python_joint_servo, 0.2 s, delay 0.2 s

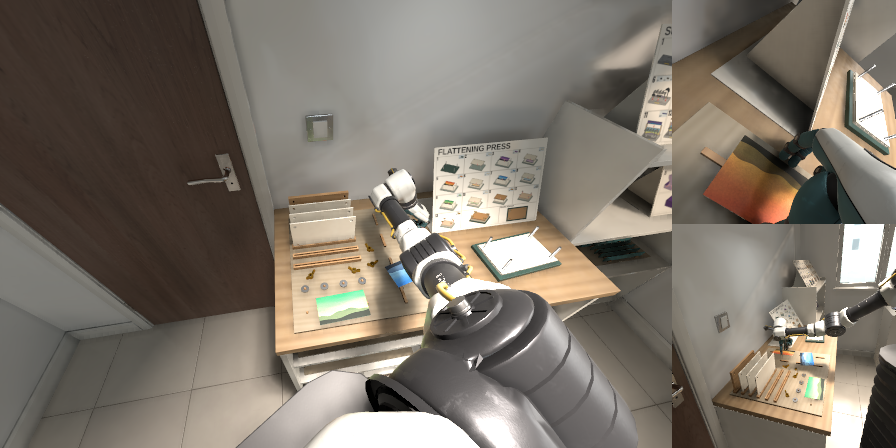R joints 29 39 45 6 -84 98, 373 -660 30, 8 14 -99, -51 -85 -16, 72, tips 15 3 124, 24 90 126, 6 89 125, -10 40 66, -21 39 60. Torso joints 424. Base. Head -40 46. Camera 54 -57 708, 53 -44 -72, -64 -77 0
arm.servo_j([0.499, 0.678, 0.783, 0.105, -1.467, 1.708])
arm.gripper.move(0.072)
arm.move_thumb(0.015, 0.003, 0.124)
arm.move_index(0.024, 0.090, 0.126)
arm.move_middle(0.006, 0.089, 0.125)
arm.move_ring(-0.010, 0.040, 0.066)
arm.move_little(-0.021, 0.039, 0.060)
torso.move(0.424)
base.move(0.000, 0.000, 0.000)
head.move(-0.698, 0.804)

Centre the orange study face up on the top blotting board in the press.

arm.servo_j([0.509, 0.673, 0.759, 0.100, -1.451, 1.706])
arm.gripper.move(0.064)
arm.move_thumb(0.015, 0.010, 0.124)
arm.move_index(0.024, 0.086, 0.125)
arm.move_middle(0.006, 0.085, 0.125)
arm.move_ring(-0.010, 0.041, 0.066)
